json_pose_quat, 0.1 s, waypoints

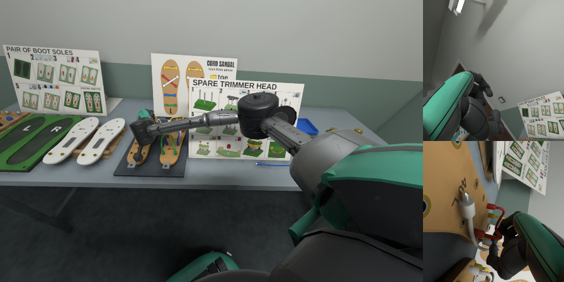R 673 -113 60, 49 -70 -53, 84 54 6, 0, tips 17 38 107, 19 53 109, 7 45 63, -11 44 55, -22 42 51. L 475 232 586, 76 0 -65, -65 0 -76, 15, tips 17 -25 107, 17 -68 108, 7 -43 75, -10 -40 66, -21 -39 60. Base. Head -30 38. Camera 125 -44 455, 60 -40 -70, -50 -86 6
{"right": {"position": [0.673, -0.113, 0.060], "rotation": [0.439, 0.431, 0.761, -0.209], "gripper": 0.000, "thumb": [0.017, 0.038, 0.107], "index": [0.019, 0.053, 0.109], "middle": [0.007, 0.045, 0.063], "ring": [-0.011, 0.044, 0.055], "little": [-0.022, 0.042, 0.051]}, "left": {"position": [0.475, 0.232, 0.586], "rotation": [0.295, -0.644, 0.643, -0.293], "gripper": 0.015, "thumb": [0.017, -0.025, 0.107], "index": [0.017, -0.068, 0.108], "middle": [0.007, -0.043, 0.075], "ring": [-0.010, -0.040, 0.066], "little": [-0.021, -0.039, 0.060]}, "base": [0.000, 0.000, 0.000], "head": [-0.531, 0.669]}

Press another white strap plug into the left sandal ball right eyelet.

{"right": {"position": [0.667, -0.108, 0.054], "rotation": [0.438, 0.423, 0.764, -0.212], "thumb": [0.020, 0.056, 0.095], "index": [0.023, 0.036, 0.096], "ring": [-0.010, 0.044, 0.055]}, "left": {"position": [0.476, 0.232, 0.586], "rotation": [0.296, -0.642, 0.645, -0.291]}, "head": [-0.527, 0.664]}
